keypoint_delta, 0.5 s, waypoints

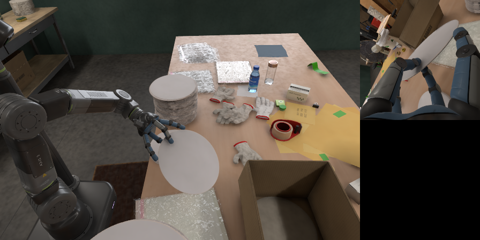R -73 635 606, 76 43 -49, -36 90 23, 0, tips 0 -7 145, 90 0 145, 0 5 145, -90 0 145. Camera 914, -4 66 75, 100 5 0

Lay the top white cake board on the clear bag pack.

R542577341443515446443521456t500525481i500500500m500469475r500500499
